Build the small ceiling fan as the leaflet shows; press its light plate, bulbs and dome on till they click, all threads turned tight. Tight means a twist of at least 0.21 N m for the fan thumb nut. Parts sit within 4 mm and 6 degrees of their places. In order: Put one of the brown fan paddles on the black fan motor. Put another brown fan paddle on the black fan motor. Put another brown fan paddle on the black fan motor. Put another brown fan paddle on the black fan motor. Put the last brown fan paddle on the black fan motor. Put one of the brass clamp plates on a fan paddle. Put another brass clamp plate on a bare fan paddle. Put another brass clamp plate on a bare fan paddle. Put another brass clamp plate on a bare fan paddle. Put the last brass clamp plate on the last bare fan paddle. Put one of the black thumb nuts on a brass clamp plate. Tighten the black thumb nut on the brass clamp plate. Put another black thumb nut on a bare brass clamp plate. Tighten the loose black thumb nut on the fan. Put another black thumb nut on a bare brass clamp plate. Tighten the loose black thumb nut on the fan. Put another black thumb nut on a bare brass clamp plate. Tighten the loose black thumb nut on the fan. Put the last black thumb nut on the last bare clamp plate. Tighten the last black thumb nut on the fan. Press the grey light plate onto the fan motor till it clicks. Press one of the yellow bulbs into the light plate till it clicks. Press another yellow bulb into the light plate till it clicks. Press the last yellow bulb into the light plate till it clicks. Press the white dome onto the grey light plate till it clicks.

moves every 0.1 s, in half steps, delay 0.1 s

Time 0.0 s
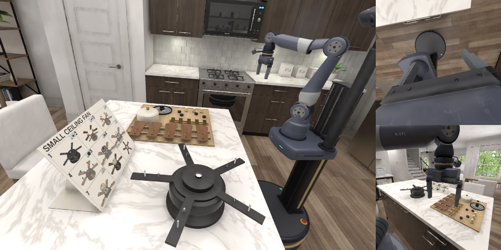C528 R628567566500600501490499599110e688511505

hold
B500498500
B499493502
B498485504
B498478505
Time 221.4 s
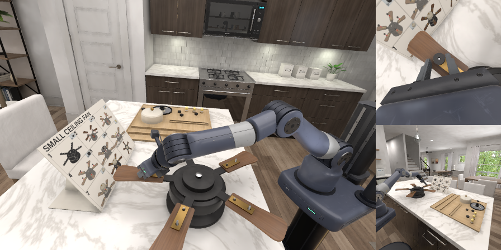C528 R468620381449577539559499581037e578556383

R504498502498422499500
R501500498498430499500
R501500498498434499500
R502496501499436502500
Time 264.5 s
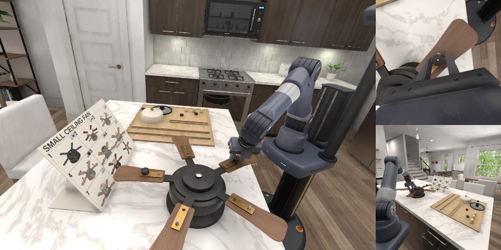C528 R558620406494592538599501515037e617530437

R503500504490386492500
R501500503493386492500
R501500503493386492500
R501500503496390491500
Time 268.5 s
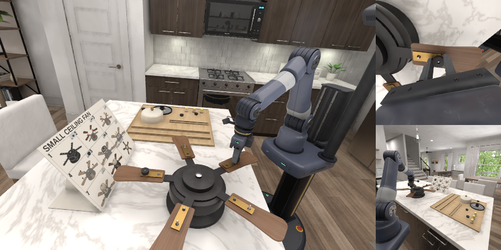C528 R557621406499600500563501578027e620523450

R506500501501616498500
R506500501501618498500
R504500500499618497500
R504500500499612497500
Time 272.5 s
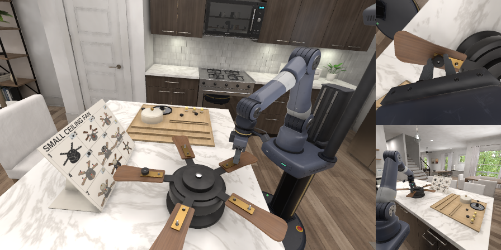C528 R558621405500600500452500412027e620523450

R502498505501618498500
R502498505501618498500
R503500506503618499500
R503500506503618499500
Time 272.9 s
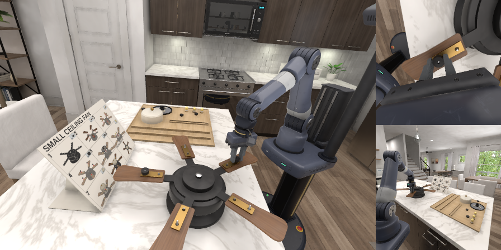C528 R558621405500600499402500479027e620523450

R504500505501618498500
R506500506501618498500
R506500506501620498500
R506500506501618498500
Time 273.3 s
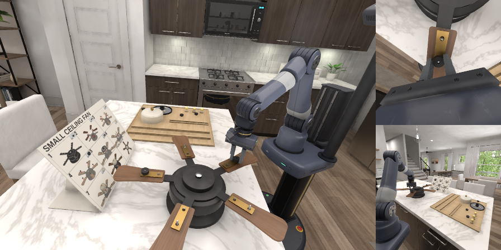C528 R557621405499600499421500561027e620523450

R506500506501618498500
R507500504501618498500
R507500504501620498500
R507500504501618498500
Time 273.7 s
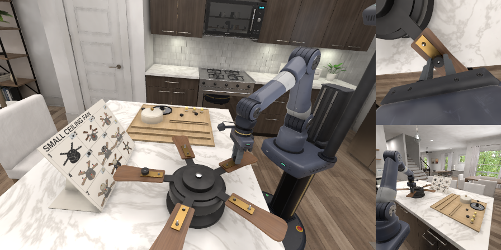C528 R557621405499600500496500600027e620523450

R507500504499618497500
R508500502499618497500
R506500501501618498500
R506500501501618498500
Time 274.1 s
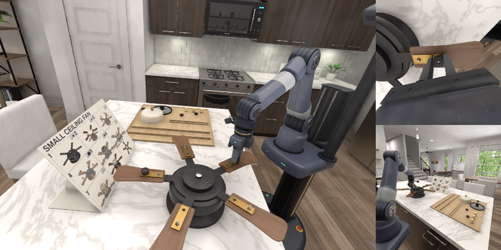C528 R557621406499600500574501567027e620523450

R506500501501618498500
R506500501501618498500
R504500500499614497500
R504500500499602497500
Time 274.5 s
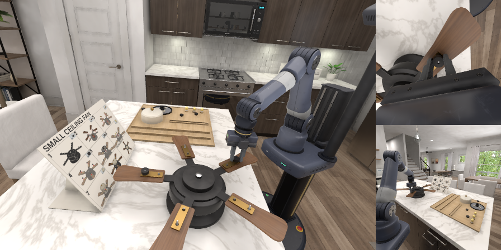C528 R558621406499600500599501487027e620523450

R504500500501582498500
R504500502501546498500
hold
R504500502498504499500
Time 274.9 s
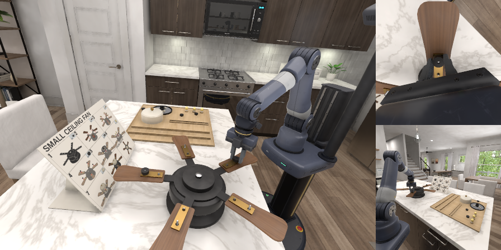C528 R558621406500600500576500435027e619523450

hold
hold
R504500502500468500510
R502500501500434500500
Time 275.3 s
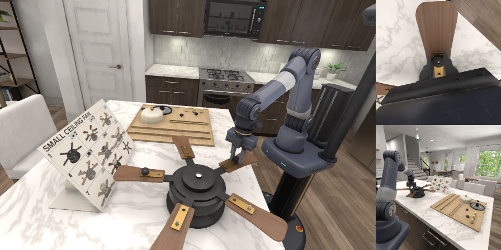C528 R558621406500600500574500433027e620523450

R502498501498408499500
R502498501498392499500
R501498503500386500500
R501498503500382500500
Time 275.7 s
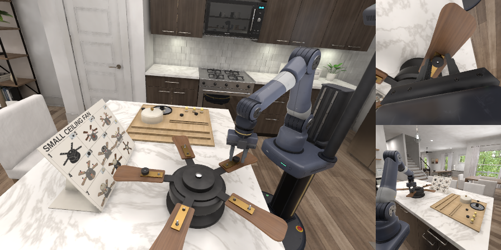C528 R558621406500600500600500490037e620523450

R501498503498382499500
R501500503498386499500
R501500503500384500500
R502498501500384500500
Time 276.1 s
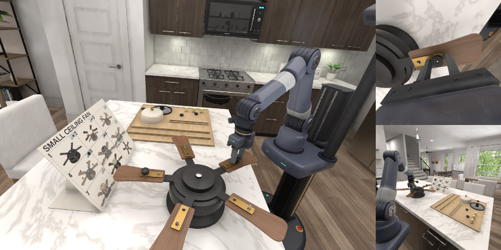C528 R558621406500600500571500570037e620523450

R500498500498384499500
R499498502498384499500
R501498503499384502500
R501498503499384502500
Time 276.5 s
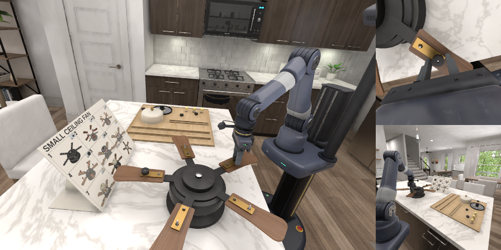C528 R558621406500600500492500600037e619523450

R502500501500386500500
R501500503498386499500
R501498503498382499500
R501498503500384500500
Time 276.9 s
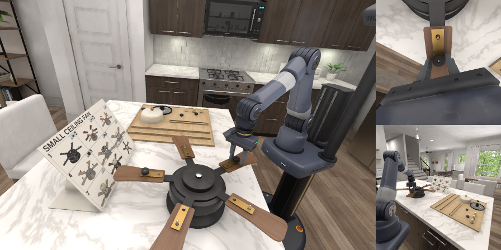C528 R558621406500600500419500558037e619523450

R502500501500384500500
R502498501500384500500
R501498503497384501500
R501498503497384501500
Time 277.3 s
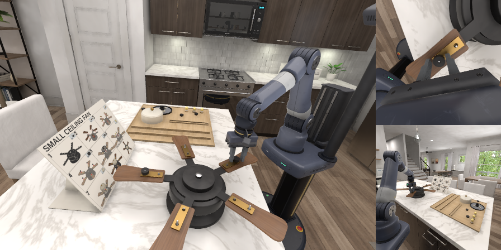C528 R558621406500600500403500475037e619523450

R501498503500384500500
R502498501500386500500
R502500501500400500500
R501500503499426502481
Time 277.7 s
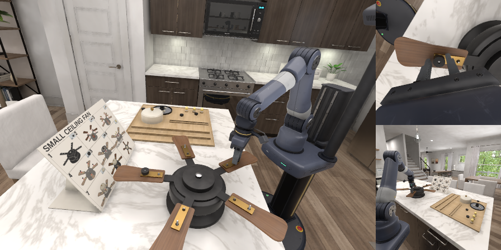C528 R558621406500600500456500410037e619523450

R501500503500486500500
R501498503500548500500
R501498503500588500500
R501498503500608500500
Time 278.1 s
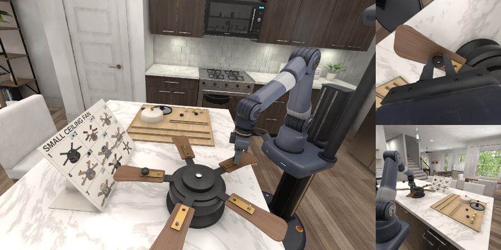C528 R558621405500600500469500405026e619523450

R502498505500616500500
R502498505500616500500
R502498505500618500490
R503498506502618501500
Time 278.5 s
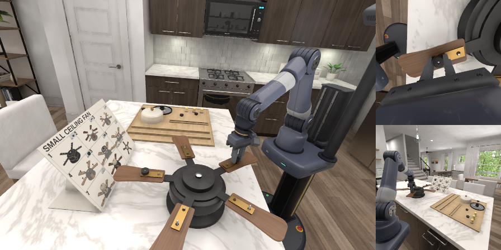C528 R558621405500600499409500458026e619523450

R503498506503618499500
R503498506501618498500
R505498507501618498500
R506498506501620498500
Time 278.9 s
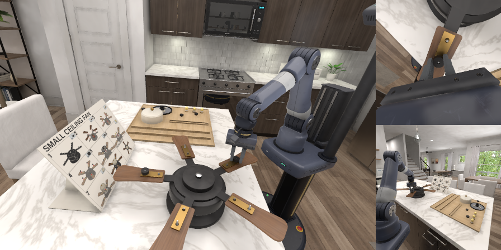C528 R557621405499600499409500542026e619523450

R506498506501618498500
R506498506501616498500
R507498504501618498500
R507498504501618498500
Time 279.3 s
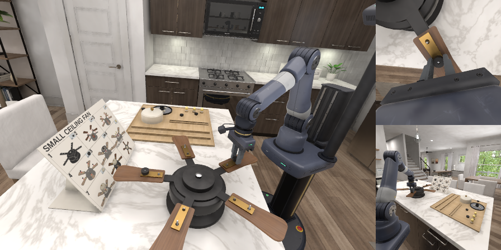C528 R557622405499600499475500597026e620523450

R507498504501618498500
R508498502501616498500
R508498502499618497500
R508498502499618497500
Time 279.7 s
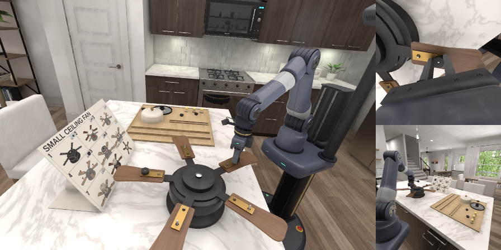C528 R557622406499600500558501582026e620523450

R506498501499618497500
R506498501499618497500
R504498500499618497500
R504498500499614497500
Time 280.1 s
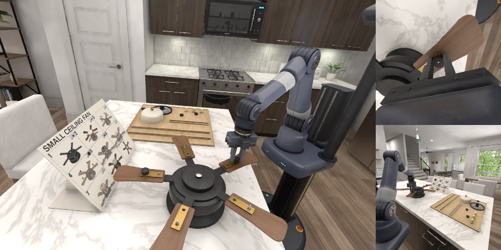C528 R558622406499600500600501508026e620523450

R504498500499600497500
R503498499499580497500
R503498499498546499500
R503498499498516499500
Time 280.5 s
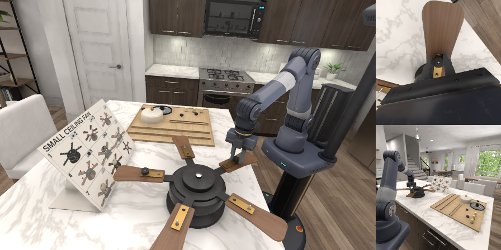C528 R558622406500600500579500439026e620523450

hold
hold
R502498501498468499511
R502498501498432499500
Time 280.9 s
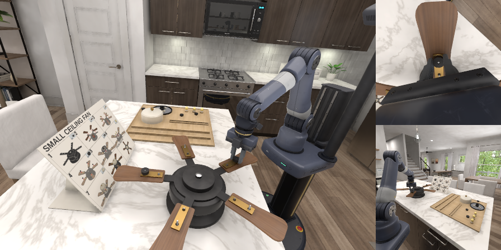C528 R558622406500600500574500433026e620523450

R502498501498406499500
R502500501498392499500
R501500503500386500500
R501498503500386500500
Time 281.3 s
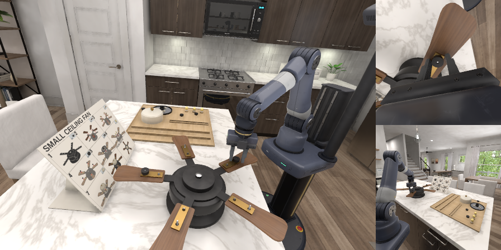C528 R558622406500600500600500491037e619523450

R501498503498384499500
R501498503498384499500
R501500503499382502500
R502498501499384502500
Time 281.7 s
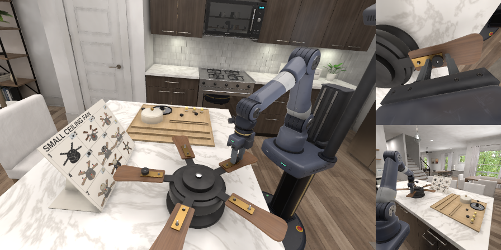C528 R558622406500600500571500570037e619523450

R502498501498384499500
R499498502498384499500
R499500502500384500500
R501500503500382500500
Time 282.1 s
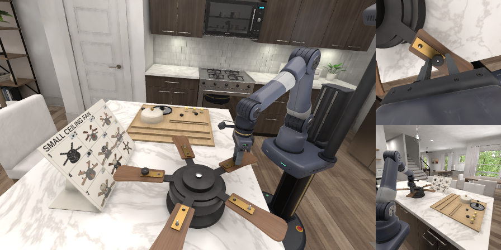C528 R558622406500600499493501600037e619523450

R502498501500384500500
R501498503500386500500
R501498503498386499500
R501498503498384499500
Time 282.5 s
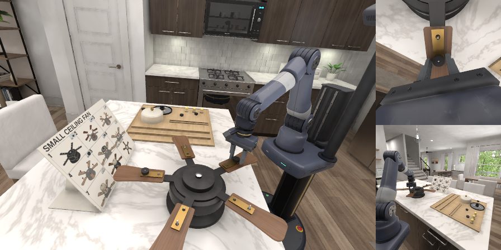C528 R558622406500600500419500558037e619523450

R502498501499382502500
R502500501499384502500
R501500503498384499500
R501498503498384499500
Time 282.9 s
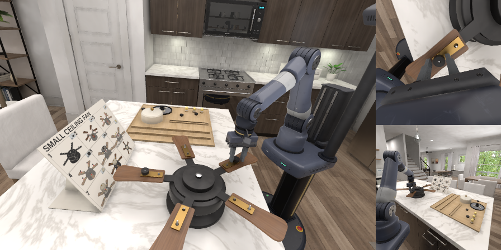C528 R558622406500600500403500475037e620523450

R501498503500384500500
R502498501499388502500
R502500501499400502500
R501498503500426500481
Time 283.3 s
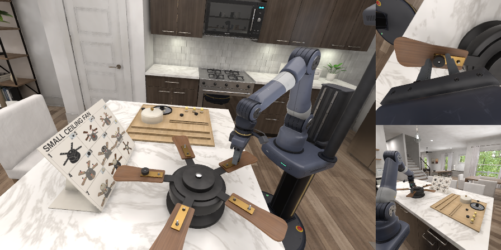C528 R558622406500600500456500410037e619523450

R501498503500484500500
R501500503500544500500
R501500503500584500500
R501500503500604500500
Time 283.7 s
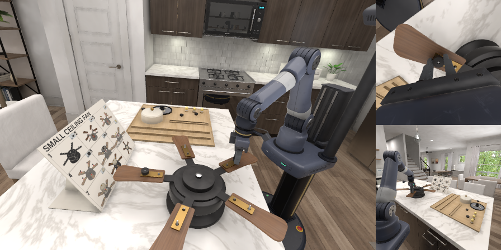C528 R558622405500600500471500404027e619523450

R502500505500612500500
R502500505500612500500
R502500505500612500500
R503500506501612498500
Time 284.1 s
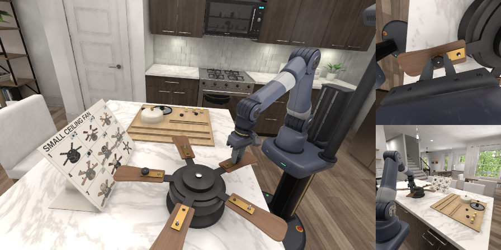C528 R558622405500600500412500453027e619523450

R503500506501612498500
R503500506501614498500
R505500507501614498500
R506500506501614498500
